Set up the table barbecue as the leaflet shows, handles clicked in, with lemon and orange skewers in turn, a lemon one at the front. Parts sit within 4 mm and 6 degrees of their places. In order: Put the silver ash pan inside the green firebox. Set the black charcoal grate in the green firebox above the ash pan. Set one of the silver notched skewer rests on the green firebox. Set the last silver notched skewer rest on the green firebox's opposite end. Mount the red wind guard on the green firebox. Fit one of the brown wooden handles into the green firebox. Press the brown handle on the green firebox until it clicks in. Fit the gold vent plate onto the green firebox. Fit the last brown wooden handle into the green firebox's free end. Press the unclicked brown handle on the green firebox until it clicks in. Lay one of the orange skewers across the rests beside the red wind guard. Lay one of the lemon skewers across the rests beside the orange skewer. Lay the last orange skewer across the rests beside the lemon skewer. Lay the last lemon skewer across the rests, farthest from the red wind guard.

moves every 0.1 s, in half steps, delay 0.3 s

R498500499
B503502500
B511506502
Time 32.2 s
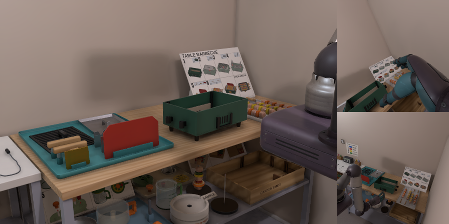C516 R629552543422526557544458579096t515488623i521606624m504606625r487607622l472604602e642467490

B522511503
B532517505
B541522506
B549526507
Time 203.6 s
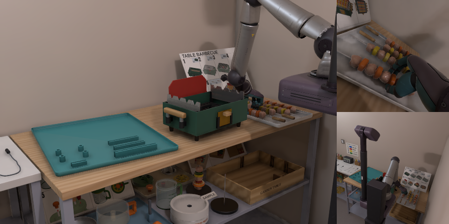C516 R593620665507598518579483559028t515523624i524566626m506566625r490540566l479539560e582490615

Ri499490497m499492497r500500497
Rr500500497l501501497
Rr500500497
Rr500500497l500500498
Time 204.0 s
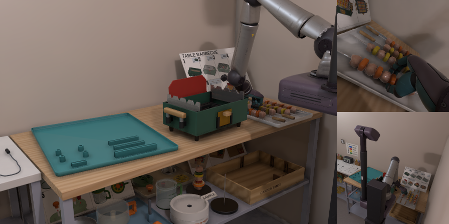C516 R593621665507598518579483559026t515526624i524566625m506566625r490540563l479539557e582490615

Rr500500497l500500498
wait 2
Rt502519495r499501498l500501498
hold
R503498499
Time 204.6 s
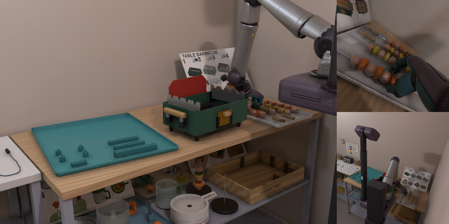C516 R593621665507598518579483559026t515526624i524566625m506566625r490540558l479540552e582490615

Rr500502499l500501499
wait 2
R504484500
R504466500
R503434499e524446475
R501404498
R501380498
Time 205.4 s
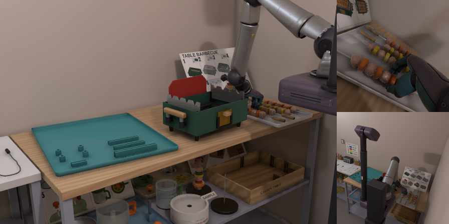C516 R593620665507598518579483559026t515526624i524566625m506566625r490542556l478542551e582490615

R500368496500496500500
R493366489501490498500
R482370480502480497500
R470386468505470496500
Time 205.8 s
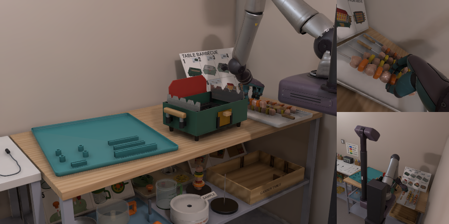C516 R593606665507598518579483559026t515526624i524566625m506566625r490542556l478542551e588478610

R464406459505462496500
R457428455505456496500
R455446454508454495500
R454458456508454495500
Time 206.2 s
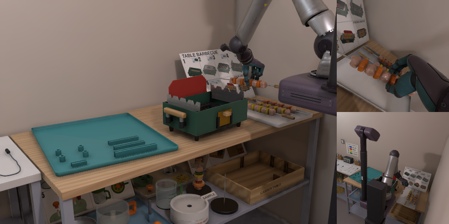C516 R589581661506598521570481569026t515526624i524566625m506566625r490542556l478542551e602460594

R453466458507454497500
R451472461507454497500
R450476463508454498500
R449482465507454500500
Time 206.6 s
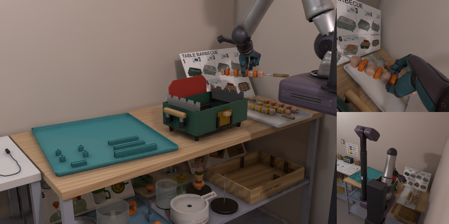C516 R582572654503597525551477583026t515526624i524566625m506566625r490542556l478542551e606455586

R446486465507454500500
R448490466507454500500
R445492467509454501500
R446498470509454501500
